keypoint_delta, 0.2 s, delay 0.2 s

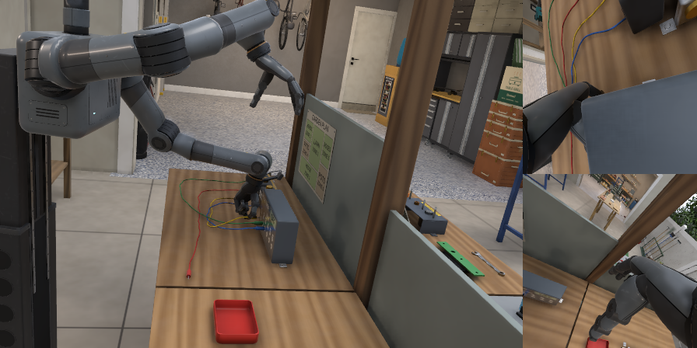R 63 194 1229, 0 100 0, 100 0 -5, 96, tips 17 -13 122, 29 106 123, 6 107 125, -18 107 121. L 36 666 1535, 13 85 -51, 57 -48 -67, 0, tips 16 -34 107, 25 -55 108, 6 -45 63, -14 -43 56. Base. Camera 705, 4 30 95, 99 -13 0

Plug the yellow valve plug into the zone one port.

R500500500500500500500500500t500500500 L509499501501501499501501499t503487494i499512493m500500500r500500500 B500500500
